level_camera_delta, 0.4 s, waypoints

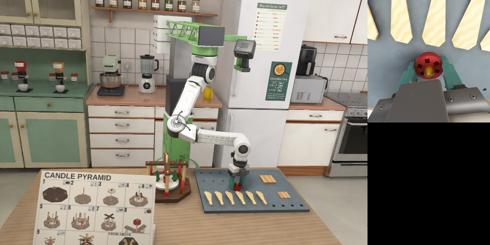R 317 803 1229, 0 100 0, -92 0 -38, 51. Base. Camera 834, 2 36 93, 100 -6 0

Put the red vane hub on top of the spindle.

R498485500500500500490 B500500500
